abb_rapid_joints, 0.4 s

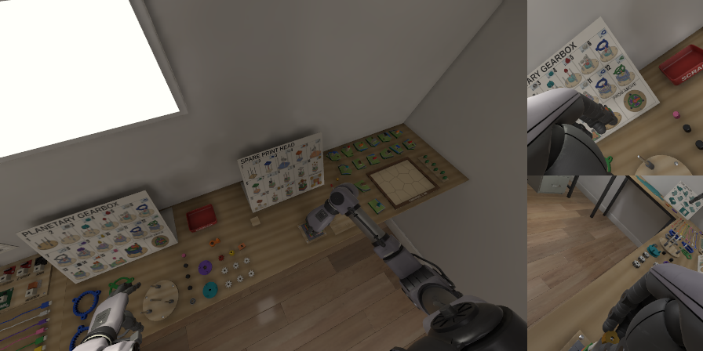R joints -7 33 103 69 -95 -89, 319 -335 104, 0 0 -100, -16 99 0, 11, tips 15 34 125, 22 60 126, 5 60 125, -11 40 64, -27 38 58. L joints -19 19 133 11 -76 13, 369 320 220, 0 0 -100, -100 0 0, 96, tips 15 12 123, 26 -105 124, 5 -106 125, -16 -106 122, -40 -102 103. Torso joints 711. Base. Head -28 58. Camera 221 -32 910, 47 -25 -85, -47 -88 0
T_ROB_R: MoveAbsJ [-7.3,32.6,103.1,69.3,-94.6,-89.5], vmax, fine, tool0;
T_ROB_R: g_MoveTo 10.6;
T_ROB_R: Set_thumb [15.1,34.0,124.6];
T_ROB_R: Set_index [21.5,59.6,125.9];
T_ROB_R: Set_middle [5.0,59.6,125.2];
T_ROB_R: Set_ring [-11.4,40.3,64.0];
T_ROB_R: Set_little [-27.1,37.7,57.6];
T_ROB_L: MoveAbsJ [-19.0,19.2,133.3,10.9,-76.1,13.4], vmax, fine, tool0;
T_ROB_L: g_MoveTo 96.0;
T_ROB_L: Set_thumb [15.0,12.0,123.1];
T_ROB_L: Set_index [25.9,-105.4,124.4];
T_ROB_L: Set_middle [5.0,-106.2,125.3];
T_ROB_L: Set_ring [-16.1,-106.3,121.7];
T_ROB_L: Set_little [-39.7,-102.0,103.2];
Set_torso [711.3];
Set_base [0.0,0.0,0.0];
Set_head [-28.0,58.0];

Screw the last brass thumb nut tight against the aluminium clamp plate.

T_ROB_R: MoveAbsJ [-25.1,37.5,115.9,57.8,-57.2,-42.8], vmax, fine, tool0;
T_ROB_R: g_MoveTo 0.0;
T_ROB_R: Set_thumb [16.5,46.9,120.0];
T_ROB_R: Set_index [20.5,51.8,123.3];
T_ROB_R: Set_middle [5.0,53.8,122.2];
T_ROB_R: Set_ring [-11.4,40.3,59.7];
T_ROB_R: Set_little [-27.1,37.7,54.7];
T_ROB_L: MoveAbsJ [-19.0,19.3,133.4,10.9,-76.1,13.5], vmax, fine, tool0;
Set_base [0.1,0.0,0.0];
